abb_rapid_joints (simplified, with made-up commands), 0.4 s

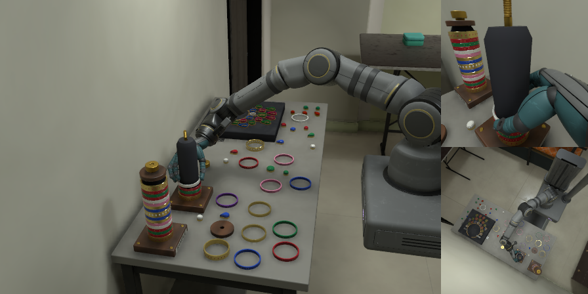R joints 29 70 23 60 50 58 -60, 610 28 78, -22 71 -67, 92 38 10, 51, tips 13 8 105, 18 68 105, 3 75 106. Torso joints 537. Base. Camera 262 980 709, 23 -85 -48, -97 -24 -4
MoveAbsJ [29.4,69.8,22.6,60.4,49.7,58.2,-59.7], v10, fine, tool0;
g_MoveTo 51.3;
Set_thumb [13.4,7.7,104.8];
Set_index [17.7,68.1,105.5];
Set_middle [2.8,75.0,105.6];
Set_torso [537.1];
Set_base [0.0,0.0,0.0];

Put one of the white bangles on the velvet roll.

MoveAbsJ [29.2,70.9,22.6,59.7,49.7,57.9,-60.2], v20, fine, tool0;
g_MoveTo 53.7;
Set_thumb [13.5,6.6,104.8];
Set_index [17.7,70.1,105.5];
Set_middle [2.9,76.0,105.6];
Set_base [0.1,0.0,0.0];
